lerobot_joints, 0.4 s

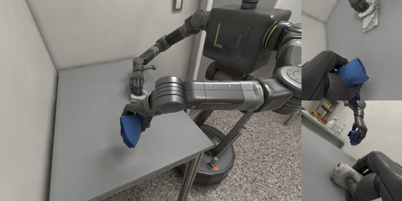R joints 14 55 -29 98 133 -35 -85, 457 -204 208, 34 55 -76, 41 65 64, 6, tips 16 45 119, 18 67 125, 4 66 125, -13 63 122, -28 62 109. L joints 84 23 -79 57 107 -62 -75, 634 81 304, 31 -2 -95, 8 100 0, 16, tips 15 -32 124, 21 -63 125, 4 -63 125, -12 -58 122, -27 -60 110. Torso joints 285. Base. Camera 793 405 707, -43 -65 -62, -83 56 0
{"right_j1.pos": 14.5, "right_j2.pos": 55.5, "right_j3.pos": -29.3, "right_j4.pos": 98.0, "right_j5.pos": 132.9, "right_j6.pos": -34.6, "right_j7.pos": -85.1, "right_grip.pos": 6, "right_thumb_x.pos": 16.2, "right_thumb_y.pos": 45.4, "right_thumb_z.pos": 118.9, "right_index_x.pos": 18.5, "right_index_y.pos": 66.6, "right_index_z.pos": 125.4, "right_middle_x.pos": 3.6, "right_middle_y.pos": 65.6, "right_middle_z.pos": 125.5, "right_ring_x.pos": -12.8, "right_ring_y.pos": 62.6, "right_ring_z.pos": 122.4, "right_little_x.pos": -27.6, "right_little_y.pos": 61.9, "right_little_z.pos": 109.2, "left_j1.pos": 84.0, "left_j2.pos": 23.3, "left_j3.pos": -78.8, "left_j4.pos": 56.6, "left_j5.pos": 107.3, "left_j6.pos": -61.9, "left_j7.pos": -74.8, "left_grip.pos": 17, "left_thumb_x.pos": 15.1, "left_thumb_y.pos": -32.0, "left_thumb_z.pos": 124.1, "left_index_x.pos": 21.4, "left_index_y.pos": -62.8, "left_index_z.pos": 125.1, "left_middle_x.pos": 3.9, "left_middle_y.pos": -62.9, "left_middle_z.pos": 125.1, "left_ring_x.pos": -12.5, "left_ring_y.pos": -58.3, "left_ring_z.pos": 122.1, "left_little_x.pos": -27.3, "left_little_y.pos": -59.5, "left_little_z.pos": 109.7, "t1.pos": 285.1, "forward.pos": 0.0, "left.pos": 0.0, "turn_left.pos": 0.0}

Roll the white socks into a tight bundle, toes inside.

{"right_j1.pos": 31.7, "right_j2.pos": 61.8, "right_j3.pos": -46.5, "right_j4.pos": 103.2, "right_j5.pos": 116.0, "right_j6.pos": -30.0, "right_j7.pos": -60.3, "right_grip.pos": 0, "right_thumb_x.pos": 20.9, "right_thumb_y.pos": 72.7, "right_thumb_z.pos": 102.6, "right_index_x.pos": 19.6, "right_index_y.pos": 39.6, "right_index_z.pos": 114.8, "right_middle_x.pos": 4.2, "right_middle_y.pos": 51.1, "right_middle_z.pos": 119.4, "right_ring_x.pos": -12.0, "right_ring_y.pos": 57.6, "right_ring_z.pos": 121.2, "right_little_x.pos": -27.6, "right_little_y.pos": 60.3, "right_little_z.pos": 109.2, "left_j1.pos": 84.0, "left_j2.pos": 23.3, "left_j3.pos": -78.8, "left_j4.pos": 56.5, "left_j5.pos": 107.3, "left_j6.pos": -61.9, "left_j7.pos": -74.9, "left_grip.pos": 15, "left_thumb_x.pos": 14.9, "left_thumb_y.pos": -32.8, "left_thumb_z.pos": 124.0, "left_index_x.pos": 21.4, "left_index_y.pos": -62.4, "left_index_z.pos": 125.0, "left_middle_x.pos": 3.9, "left_middle_y.pos": -62.7, "left_middle_z.pos": 125.1, "left_ring_x.pos": -12.4, "left_ring_y.pos": -58.7, "left_ring_z.pos": 122.0, "left_little_x.pos": -27.1, "left_little_y.pos": -60.2, "left_little_z.pos": 109.6, "t1.pos": 285.2, "forward.pos": 0.0, "left.pos": 0.1, "turn_left.pos": 0.0}
